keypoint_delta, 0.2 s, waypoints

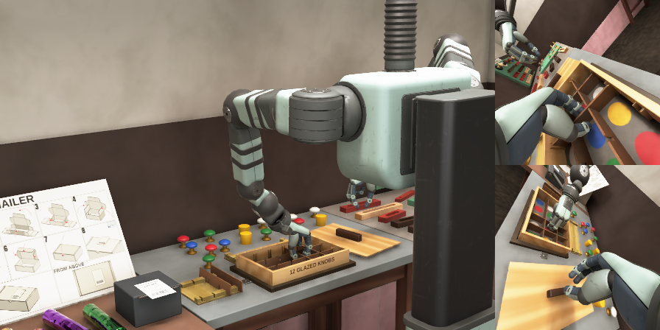R 316 542 1820, 1 100 -2, -100 1 6, 13, tips 13 26 104, 20 52 105, 5 52 105, -8 34 55. L 127 647 1681, 6 100 2, -81 6 -59, 15, tips 12 -24 104, 17 -52 106, 5 -52 105, -8 -34 52. Base. Camera 1451, -1 22 97, 100 3 0

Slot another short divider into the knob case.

R500500500495500500504500500t500500500i500500500m500501500r500500500 L499482500505499503498500497t500498501i501500500m500499500r500500502 B500500500
